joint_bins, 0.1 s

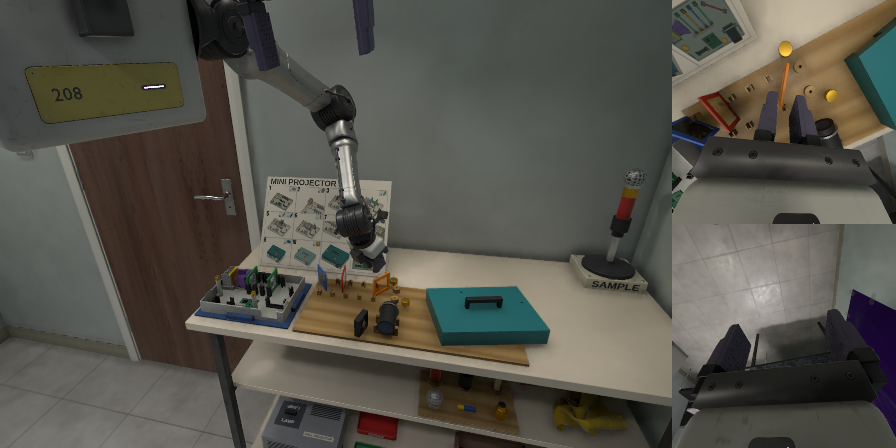R joints 100 14 -81 104 -81 91 -23, 437 51 651, 5 14 -99, 91 40 11, 94. L joints 2 65 -61 100 15 -65 -42, 240 496 119, 10 45 -89, 97 -23 -1, 18. Torso joints 692. Base. Camera 702 -264 640, -56 72 -41, 80 60 -4

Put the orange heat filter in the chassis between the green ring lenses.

128 128 128 128 128 128 128 255 128 127 128 125 128 130 127 49 128 128 128 128
